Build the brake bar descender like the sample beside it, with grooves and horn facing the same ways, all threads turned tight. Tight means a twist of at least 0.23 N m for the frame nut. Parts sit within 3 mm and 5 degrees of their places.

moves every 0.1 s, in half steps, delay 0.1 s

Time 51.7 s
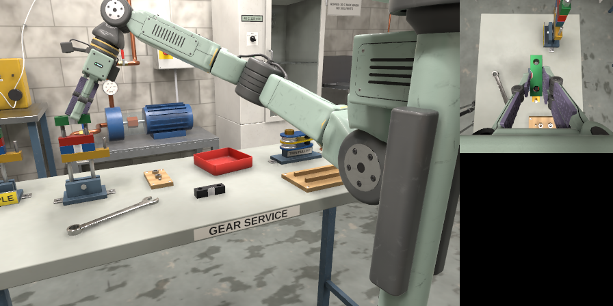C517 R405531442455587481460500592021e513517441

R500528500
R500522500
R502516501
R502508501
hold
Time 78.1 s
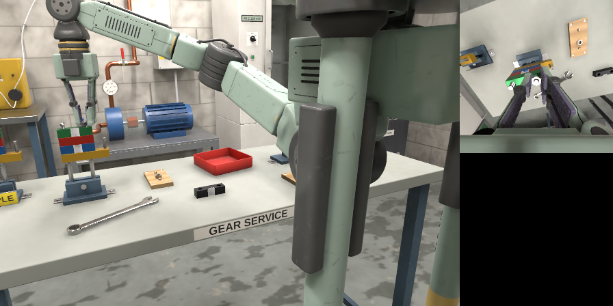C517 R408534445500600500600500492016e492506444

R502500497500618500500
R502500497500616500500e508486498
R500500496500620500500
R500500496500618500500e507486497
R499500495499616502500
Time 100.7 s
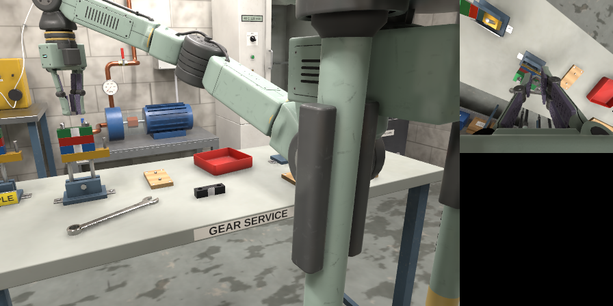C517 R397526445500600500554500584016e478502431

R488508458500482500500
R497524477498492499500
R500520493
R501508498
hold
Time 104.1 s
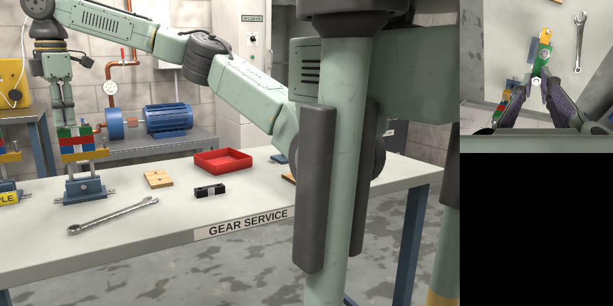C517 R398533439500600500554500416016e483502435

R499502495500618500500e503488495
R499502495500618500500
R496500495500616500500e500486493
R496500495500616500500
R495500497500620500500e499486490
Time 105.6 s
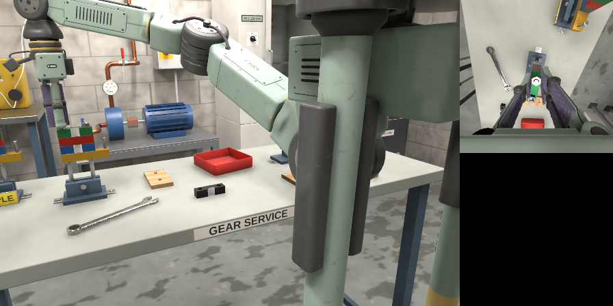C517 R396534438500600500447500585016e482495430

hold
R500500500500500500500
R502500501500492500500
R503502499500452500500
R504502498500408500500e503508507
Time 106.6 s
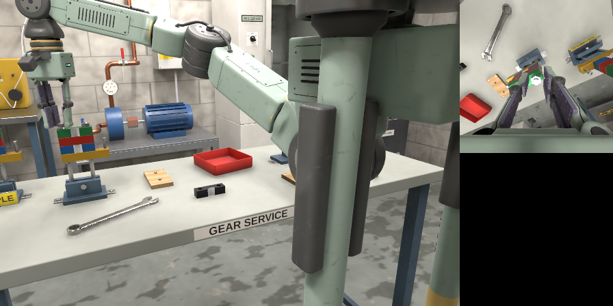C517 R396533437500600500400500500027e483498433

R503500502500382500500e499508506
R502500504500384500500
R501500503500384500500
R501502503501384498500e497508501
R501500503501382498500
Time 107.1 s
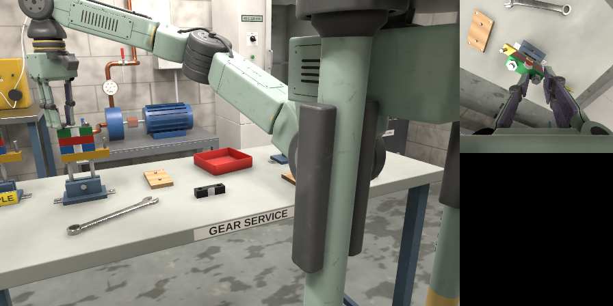C517 R397533438500600500463499407027e483502435

R501498503500380500500
R500500504500384500500e498508503
R500502504500382500500
R498500503500382500500e494506499
R496500502500384500500
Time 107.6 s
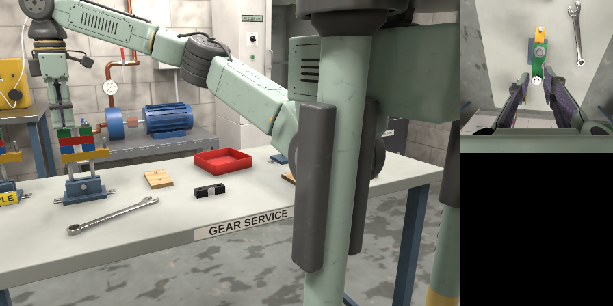C517 R397533439500600500566500425027e481504435

R496500502500384500500e495504497
R496500500500384500500
R496500500500380500500
R496500500500382500500e498504496
R497500498500384500500
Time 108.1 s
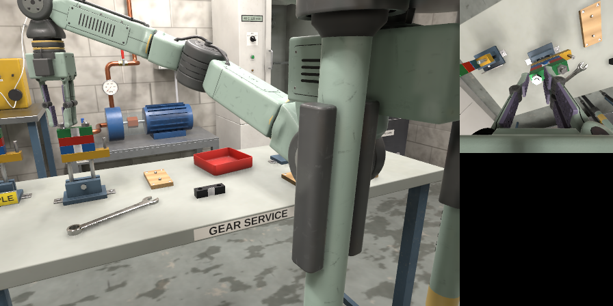C517 R396533439500600500597500523027e480506434

R498498496500384500500
R498500496500390500500e498502499
R498502499500430500500
R500500500500472500473
hold
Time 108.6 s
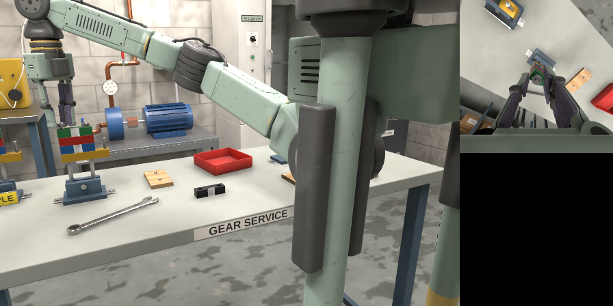C517 R396533439500600500547500589027e479506434

hold
hold
hold
hold
hold
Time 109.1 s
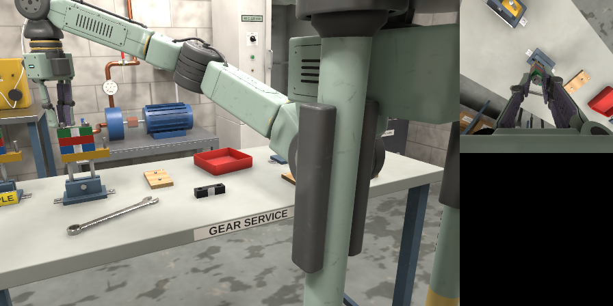C517 R396533439500600500546500589017e479506434

hold
hold
hold
hold
hold
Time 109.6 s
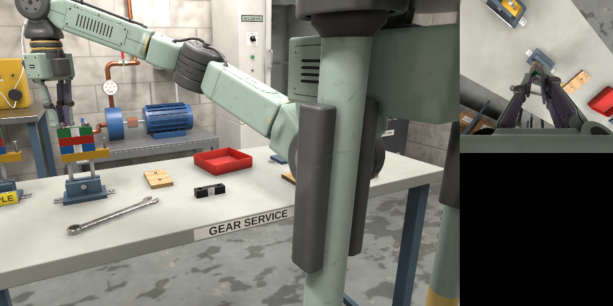C517 R396533439501600500546500589016e479506434

R500500500499550502500
R501500503499598502500
R503500502500618500500e506494501
R502500501500616500500
R503500499500618500500
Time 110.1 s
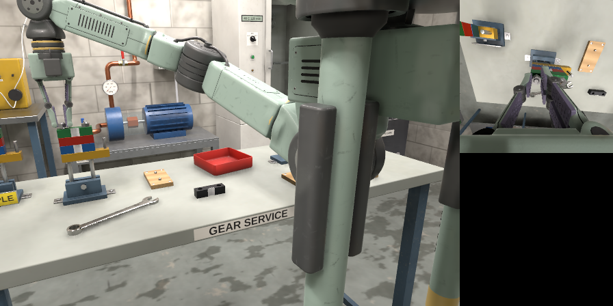C517 R396533439500600500595500531016e480506434

R503500499500618500500e508492502
R503500499500616500500
R504500498500616500500
R502500497500620500500e507490500
R502500497500618500500
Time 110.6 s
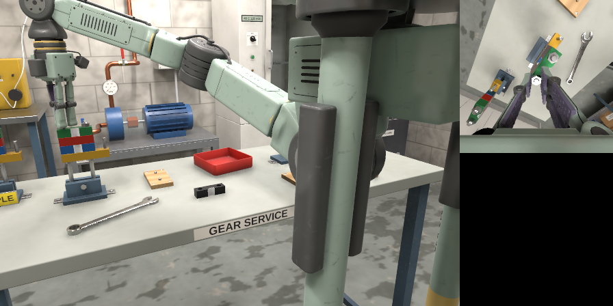C517 R397533439500600500571500430016e482504435

R500500496500620500500
R500500496500616500500e504490498
R499500495500618500500
R498500496500616500500e503488495
R498500496500618500500
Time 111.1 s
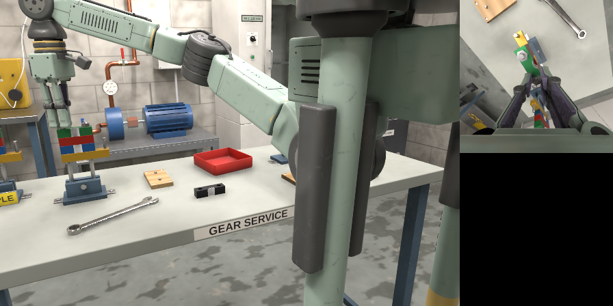C517 R398534438500600500470500405016e483502435

R496500495500618500500e504488493
R495500497500618500500
R495500497500616500500
R494500499502618501500e501488494
R496500500502616501500
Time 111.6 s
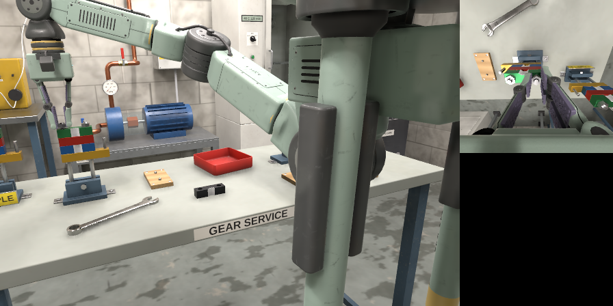C517 R397534437500600500401500483016e483499433

R495500501500616500500e502486489
R495500501500618500500
R495500501502616501500
R496500502502608501500e501488494
R497500501500568500500
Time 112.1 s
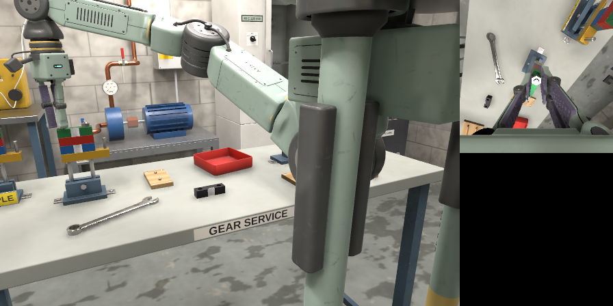C517 R396534438500600500430500572016e482497431

R497500501500526500511
hold
hold
hold
R502500501500492500500
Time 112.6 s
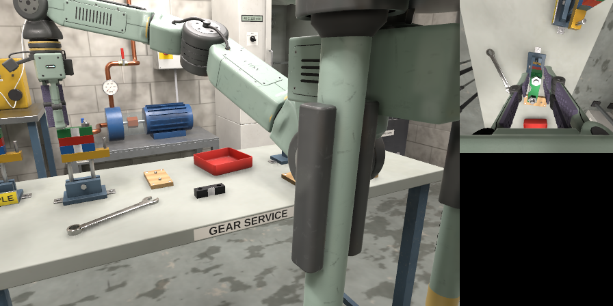C517 R395534438500600500447500585027e482496430

R503500499500452500500
R504500498500408500500e505506508
R504502498500388500500
R503500499500384500500
R504500500500382500500e502510508
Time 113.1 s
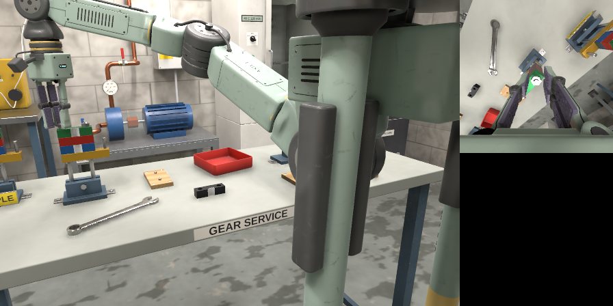C517 R396534437500600500403500523027e482498432

R504500500500382500500
R504500500500382500500e501508505
R503500502500384500500
R502500504500384500500e500508504
R503500502500384500500
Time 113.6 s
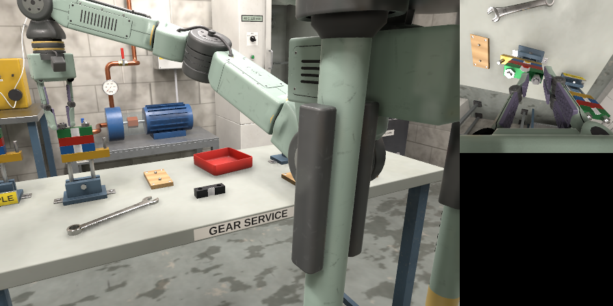C517 R397534438500600500435500424027e483501434

R501500503500382500500
R500500504500382500500e496508502
R500502504500382500500
R501500503500382500500
R498500503500382500500e494508499
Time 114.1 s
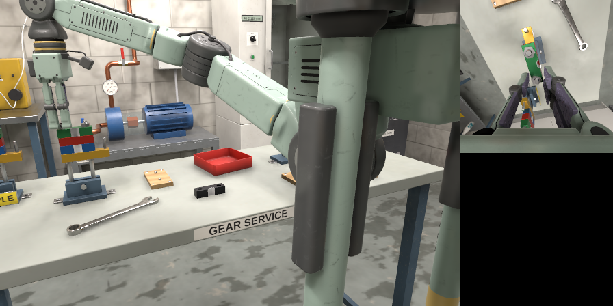C517 R397534439500600500527500404027e483503435

R496500502500382500500
R496500502500382500500e495504497
R496500502502384501500
R497500501502384501500
R496500500500382500500e495506497
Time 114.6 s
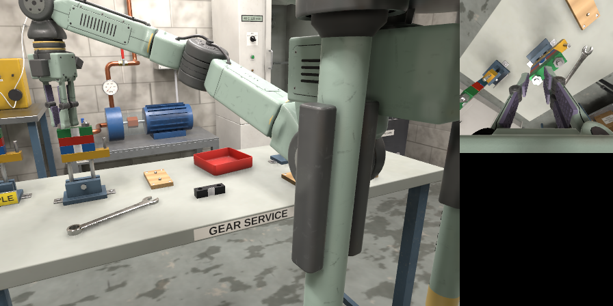C517 R397534439500600500600500491027e480506435

R496500500500384500500
R497500498500384500500
R498500496500382500500e495504497
R497500498500390500500
R498500499500432500500
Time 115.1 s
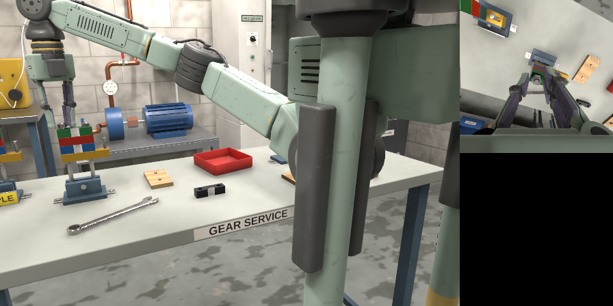C517 R396534439500600500556500583027e479507434

R500502500500476500473
R500500500
hold
hold
hold
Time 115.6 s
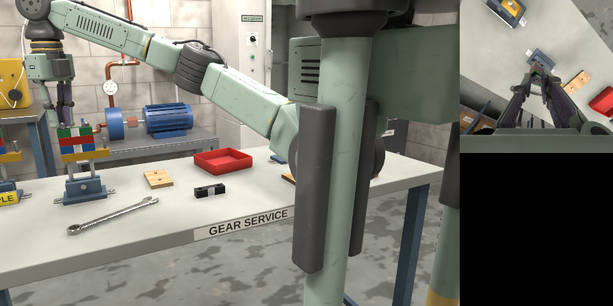C517 R396534439500600500547500588017e479507434

hold
hold
hold
hold
hold
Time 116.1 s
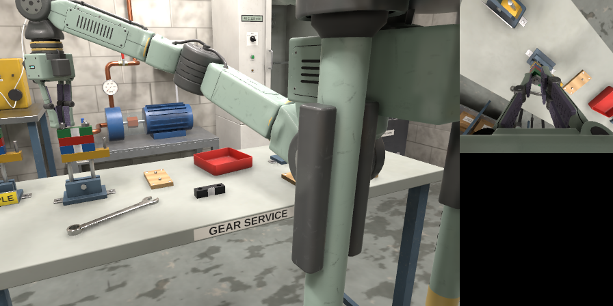C517 R396534439500600500547500588016e479507434

R500500500500548500500e504494500
R502500501500596500500
R503500502500616500500
R504500500500616500500e505492503
R503500499500616500500
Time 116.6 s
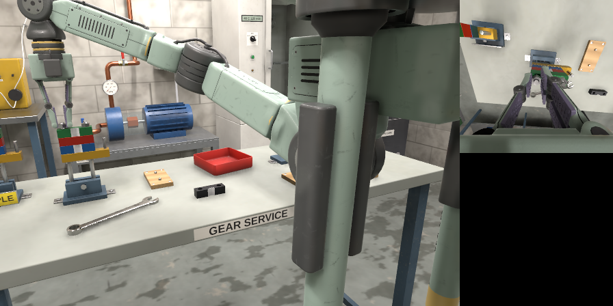C517 R396534440500600500595500530016e480506435

R503500499500618500500e506490501
R504500498500618500500
R502500497500616500500
R502500497500618500500e503492499
R500500496500616500500
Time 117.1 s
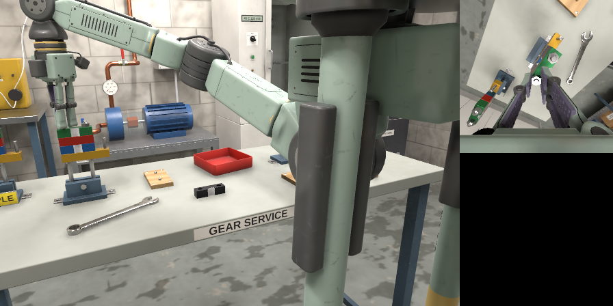C517 R397534439500600500570500429016e482505436

R500500496500616500500e502486497
R499500495500618500500
R499500495500618500500
R498500496500616500500e501490494
R496500495500618500500
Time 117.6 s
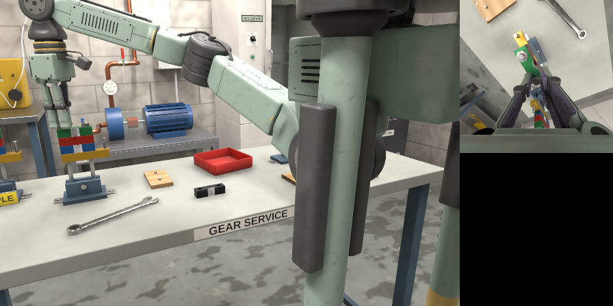C517 R398534438500600500470500405016e483502435

R495500497500618500500e502488492
R495500497499618502500
R494500499500616500500
R494500499500618500500e501488491
R494500499502620501500
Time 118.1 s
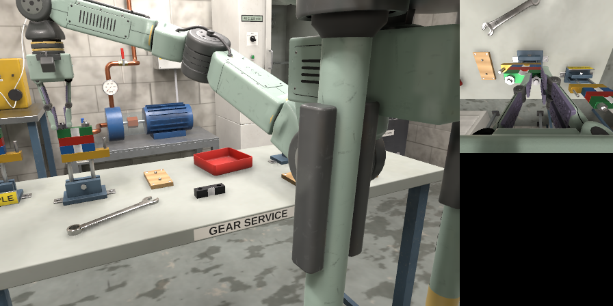C517 R397534437501600500402501482016e483499433

R495500501502620501500
R495500501502616501500e501488491
R496500502500616500500
R496500502500610500500e504486490
R498500503502572501500
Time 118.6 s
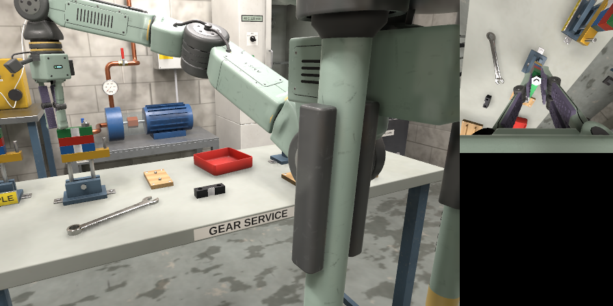C517 R396534438500600500438501578016e482496431

R499500502502526501511
hold
hold
hold
R500500500500492500500
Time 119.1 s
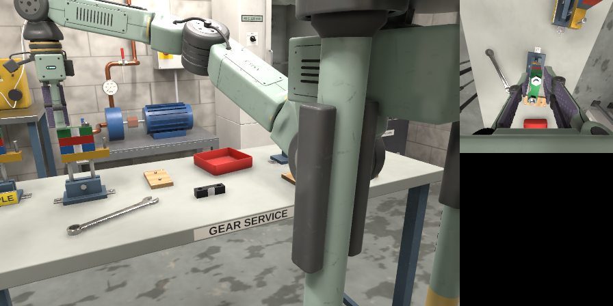C517 R396534438500600500447500585027e483496431

R501500498500450500500
R502500497500408500500
R504500498500388500500e499510509
R504500500500384500500
R504500500500384500500e500508507
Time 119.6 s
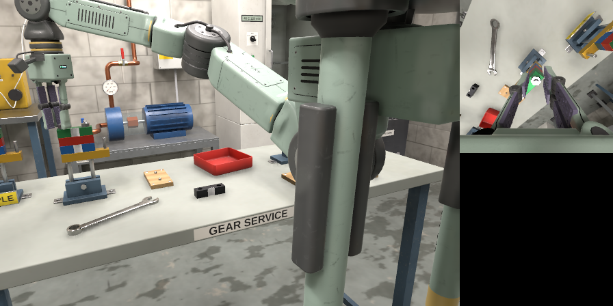C517 R396534438500600500403500523027e483498433

R504502500498382499500
R504500500500382500500e500510507
R502500501500382500500
R503500502500384500500e498508503
R502502501500384500500
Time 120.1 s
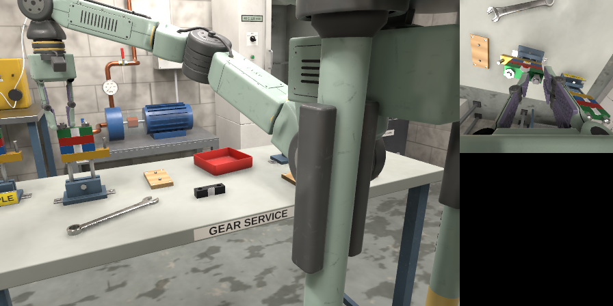C517 R397534438500600499435500424027e483501434

R502500504502382501500e499508506
R501500503500382500500
R500500504500384500500e495506501
R500500504500382500500
R498498503500382500500
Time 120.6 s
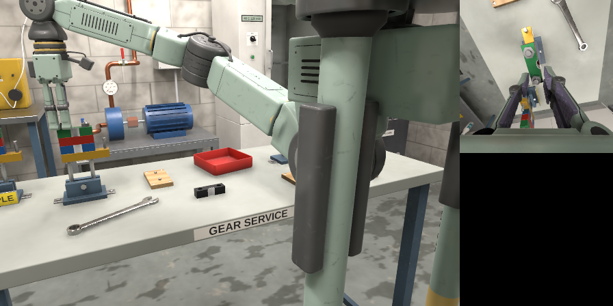C517 R397534439500600500538500408027e482504436

R496500502500384500500e495506497
R496502502502384501500
R496500502502382501500
R497500501500382500500e492506498
R496500500500382500500
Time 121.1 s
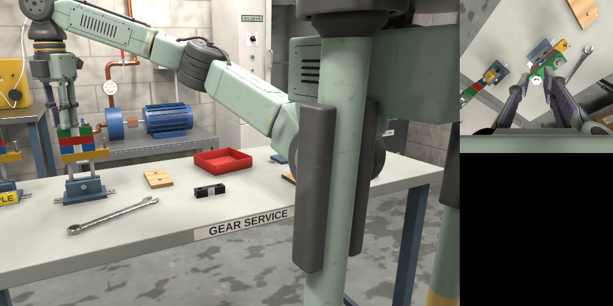C517 R397534439500600500598500480027e481506435

R496500500500384500500e495502497
R497500498500380500500
R497500498500380500500
R498500496500392500500e497504498
R498500499500434500500
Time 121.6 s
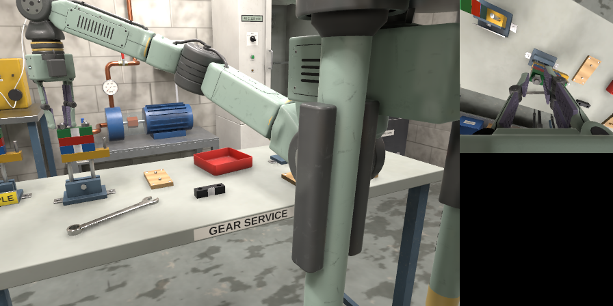C517 R396534439500600500564500577027e479507435

R500500500502474501473
hold
R500500500500500500500
hold
hold
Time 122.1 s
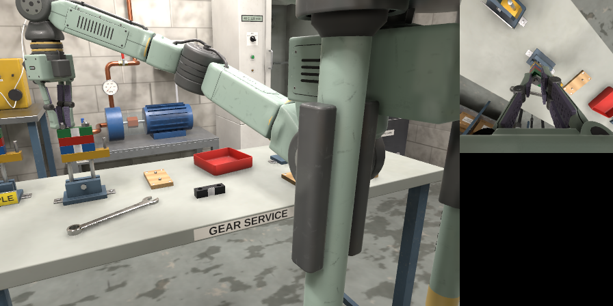C517 R396534439500600500547500588017e479507435

hold
hold
hold
hold
hold
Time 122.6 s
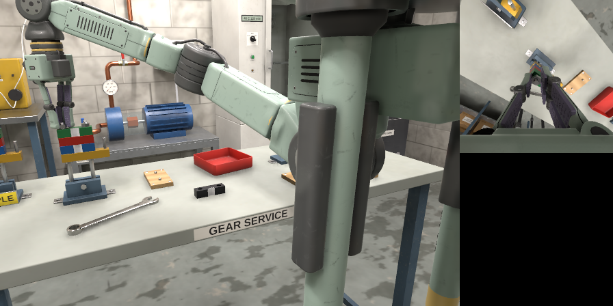C517 R396534439500600500547500588016e479507435

R500500500500548500500
R502500501500596500500e504494500
R503500502500616500500
R503500502500616500500
R503500499500616500500e506494501
